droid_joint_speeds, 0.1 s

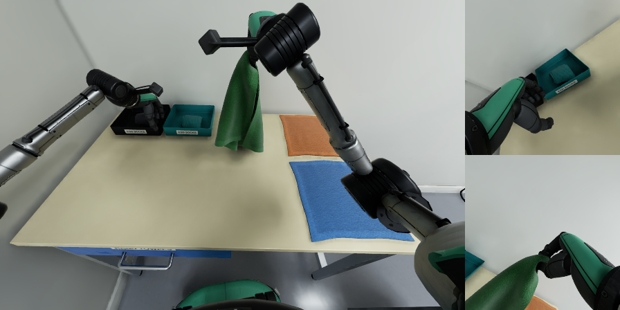R joints 55 25 -34 122 -3 -90 42, 573 -128 1192, 66 -9 -75, 74 -9 66, 0, tips 14 38 125, 22 52 126, 6 51 126, -13 48 122, -27 49 109. L joints 67 37 -54 80 48 -64 29, 662 184 959, 6 -6 -100, -99 13 -6, 50, tips 15 -14 125, 21 -79 125, 4 -79 125, -12 -80 121, -27 -82 110. Torso joints 275. Base. Head -8 42. Camera 123 -12 1329, 67 -10 -73, -14 -99 1

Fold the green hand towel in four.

[0.16, 0.03, -0.03, -0.03, 0.11, -0.07, 0.02, 1.00, 0.000, 0.000, 0.000, 0.000, 0.000, 0.000, 0.000, 0.000, 0.000, 0.000, 0.000, 0.000, 0.000, 0.000, 0.000, -0.23, 0.20, 0.27, 0.31, 0.33, 0.07, 0.30, 0.47, 0.000, 0.000, 0.000, 0.000, 0.000, 0.000, 0.000, 0.000, 0.000, 0.000, 0.000, 0.000, 0.000, 0.000, 0.000, -0.002, 0.000, 0.000, 0.00, 0.00, 0.00]
